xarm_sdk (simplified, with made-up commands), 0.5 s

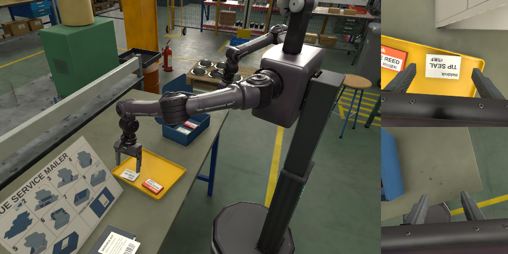R 460 -218 998, 22 1 -98, 5 -100 0, 56. L 504 505 929, -5 22 -97, 98 22 0, 97. Base. Camera -204 1014 1742, 48 -66 -58, -80 -60 3
right.set_servo_cartesian([460.3, -217.9, 997.5, -179.9, -12.8, 3.0])
right.set_gripper_position(431)
left.set_servo_cartesian([504.1, 504.7, 929.3, -179.9, -13.0, 102.7])
left.set_gripper_position(752)
base.move(0.0, 0.0, 0.0)

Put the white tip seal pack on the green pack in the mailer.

right.set_servo_cartesian([460.1, -217.9, 997.6, -179.9, -12.8, 3.0])
left.set_servo_cartesian([501.1, 501.4, 895.3, -179.9, -12.9, 103.2])
base.move(0.1, 0.0, 0.0)
